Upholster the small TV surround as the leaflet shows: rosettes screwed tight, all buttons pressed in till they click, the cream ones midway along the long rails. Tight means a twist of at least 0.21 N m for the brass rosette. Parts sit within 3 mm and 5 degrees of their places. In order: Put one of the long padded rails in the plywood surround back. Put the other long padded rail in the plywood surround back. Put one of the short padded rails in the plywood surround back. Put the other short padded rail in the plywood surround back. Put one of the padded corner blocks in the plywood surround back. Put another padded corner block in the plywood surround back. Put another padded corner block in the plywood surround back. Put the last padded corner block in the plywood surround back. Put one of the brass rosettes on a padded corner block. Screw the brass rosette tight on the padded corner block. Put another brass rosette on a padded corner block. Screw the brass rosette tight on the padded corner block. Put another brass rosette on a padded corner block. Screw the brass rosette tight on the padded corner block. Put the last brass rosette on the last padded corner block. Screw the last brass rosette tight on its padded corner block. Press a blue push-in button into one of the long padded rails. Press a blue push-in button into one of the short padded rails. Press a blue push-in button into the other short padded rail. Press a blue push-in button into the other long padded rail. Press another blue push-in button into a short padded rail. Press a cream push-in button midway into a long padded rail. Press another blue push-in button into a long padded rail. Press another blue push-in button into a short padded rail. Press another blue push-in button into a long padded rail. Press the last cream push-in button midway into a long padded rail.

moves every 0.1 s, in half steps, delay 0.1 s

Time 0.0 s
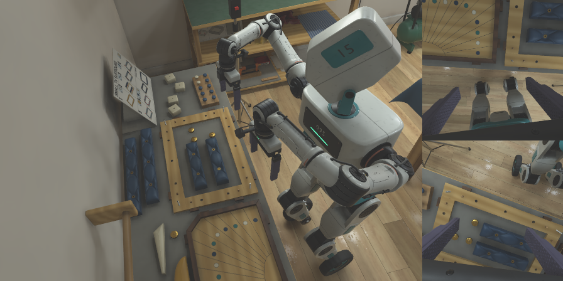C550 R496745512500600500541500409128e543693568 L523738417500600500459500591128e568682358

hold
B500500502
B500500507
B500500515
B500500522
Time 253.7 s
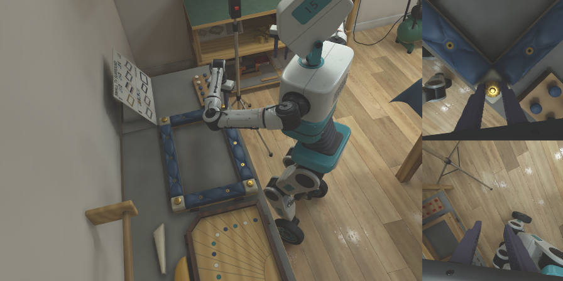C550 R567771617500600500592500461044e636723639 L485800558500600499409500541030e478745485

L498500502502546500500
L498500502500586500500
L498500502500606500500e496484498
L498500500500610500500
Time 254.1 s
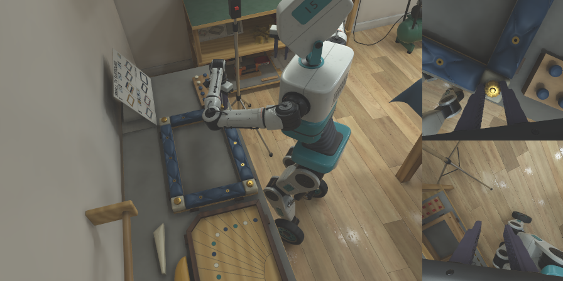C550 R567771617500600500592500461044e636723639 L485800558500600500444500583030e478743485

L500500500502608500500
L500500500502608500500
L500500500500608500500e496484498
L500500500500608500500
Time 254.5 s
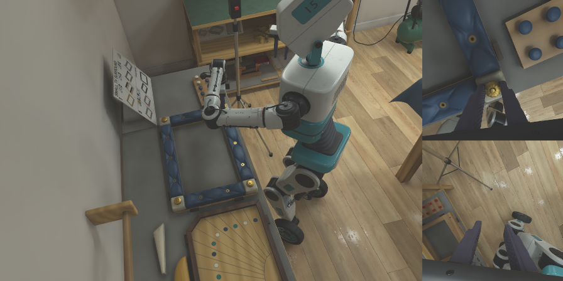C550 R567771617500600500592500461044e636723639 L485800558500600500523500597030e477740484

L500500500500608500500
L500500500500608500500
L498500500500608500500
L498500500500608500500e496484496
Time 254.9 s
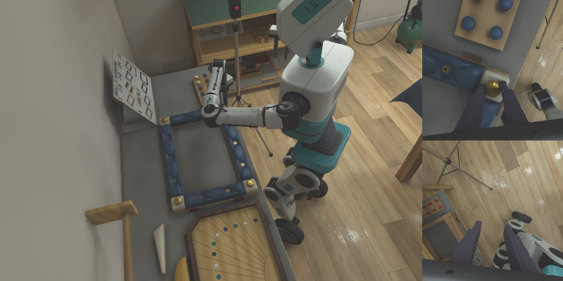C550 R567771617500600500592500461044e636723639 L485800559500600500587500549030e477739484

L498500500500608500500
L498500500500608500500
L498500500500608500500
L498500500500608500500
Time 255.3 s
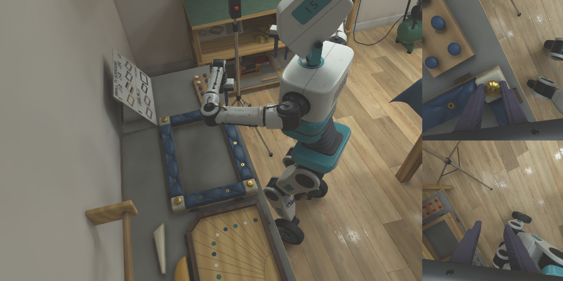C550 R567771617500600500592500461044e636723639 L485800559500600500595500470030e476737484

L498500500500608500500
L498500500500608500500e498488498
L498500500500608500500
L498500500500608500500
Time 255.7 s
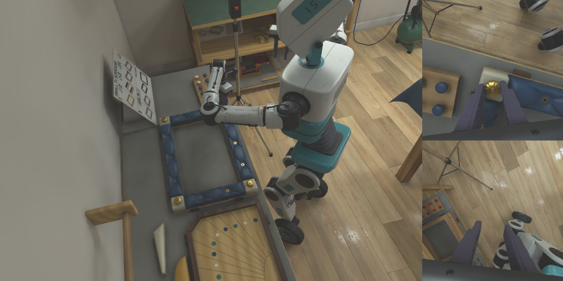C550 R567771617500600500592500461044e636723639 L485800559500600500542500409030e476735484

L496500500500608500500
L496500500500608500500
L496500500500608500500e500492504
L496500500500608502500
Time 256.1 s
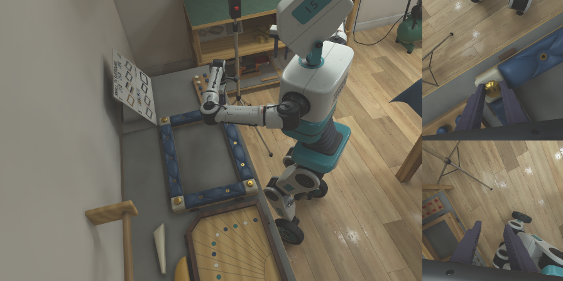C550 R567771617500600500592500461044e636723639 L485800558501600500462500408030e476734484

L498500500500608502500
L498500500500608500500e498488498
L498500502500608500500
L498500502500600500510
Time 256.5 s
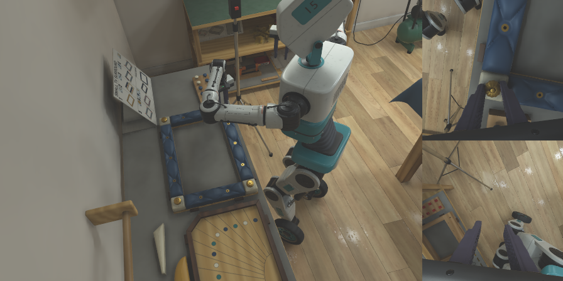C550 R567771617500600500592500461044e636723639 L485800558500600500410500456030e476733484

L498500502502562500500
L498500502502522500500
hold
hold
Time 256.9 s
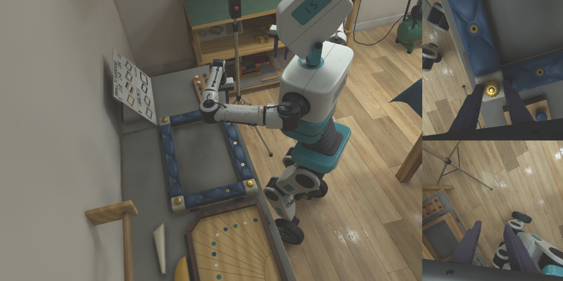C550 R567771617500600500592500461044e636723639 L484800559500600500400500492040e476732484

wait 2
L502500498500494500500
L502500498500456500500
L500500498500416500500
L498500500500398500500e500498500
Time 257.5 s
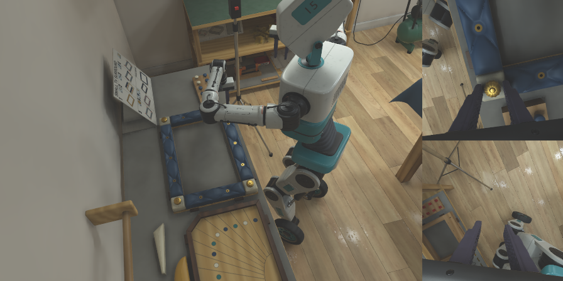C550 R567771617500600500592500461044e636723639 L485800558500600500405500470040e476733483

L498500500498394500500
L500500500500394500500
L502500500500396500500
L500500500500396500500
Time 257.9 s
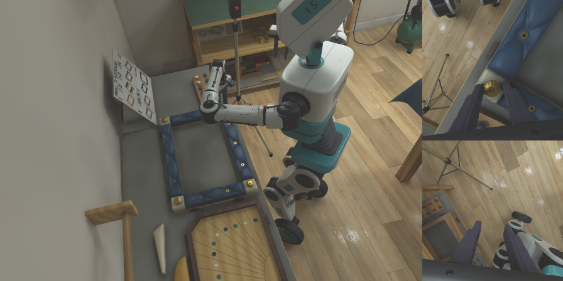C550 R567771617500600500592500461044e636723639 L485800558500600500447500415040e476733484

L500500500500396500500
L500500500500396500500e500502498
L500500500498396500500
L500500500498394500500
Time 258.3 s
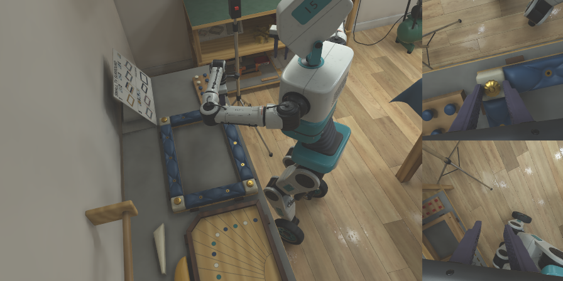C550 R567771617500600500592500461044e636723639 L485800558500600500533500406040e476735484

L500500500500394500500
L500500500500396500500e500502498
L500500500500396500500
L500500500500396500500
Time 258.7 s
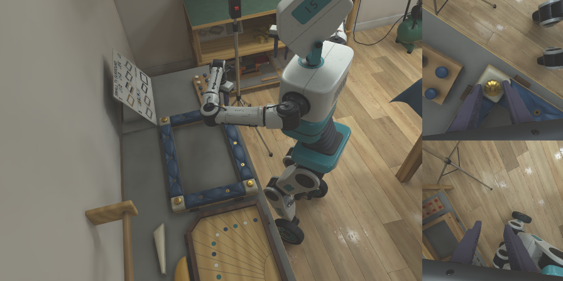C550 R567771617500600500592500461044e636723639 L484800558500600500591500458040e476736483

L500502500500396500500
L500500500500394500500
L500500500498394500500e502506504
L500500500498396500500
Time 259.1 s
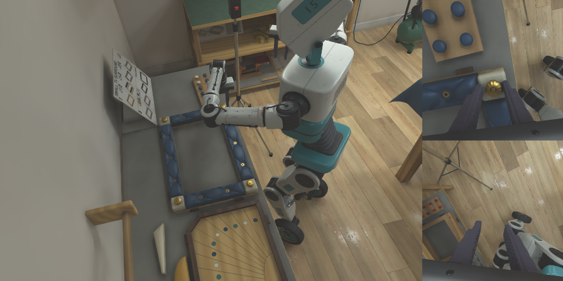C550 R567771617500600500592500461044e636723639 L484800558500600501596500527040e476738483

L500500500500396500500
L500500500500396500500e500504496
L500500500500402500500
L500500500500440500500
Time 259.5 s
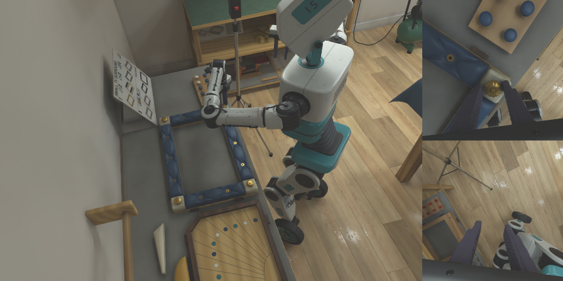C550 R567771617500600500592500461044e636723639 L484800558500600500540500592040e477740484

L500500500500480500500
L500500500
L500500500500500500460
hold
